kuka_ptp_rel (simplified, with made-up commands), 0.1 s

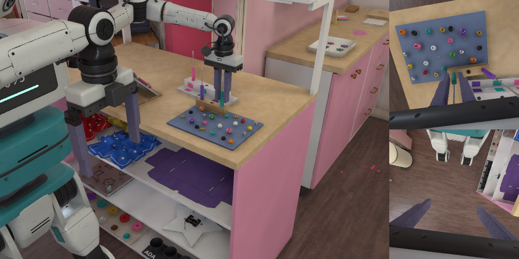R joints 113 7 -87 93 -67 94 -93, 371 37 235, 0 0 -100, 0 100 0, 128. L joints 58 104 -69 85 -81 80 -113, 282 656 73, 0 0 -100, -100 9 0, 24. Torso joints 378. Base. Camera 853 -380 665, -47 71 -52, 84 55 -1

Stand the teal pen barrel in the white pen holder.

L: PTP_REL {A1 -0.03, A2 0.11, A3 -0.03, A4 0.25, A5 -0.13, A6 -0.19, A7 0.41}
L: GRIP(7.1)
